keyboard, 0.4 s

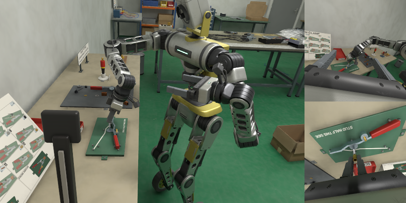R -167 574 857, -38 92 -1, 3 0 -100, 12. L 108 301 689, -84 7 53, 53 -2 85, 110. Base. Camera 648, 3 48 88, 100 -6 0

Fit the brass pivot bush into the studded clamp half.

R> d1 f10 w1 x12
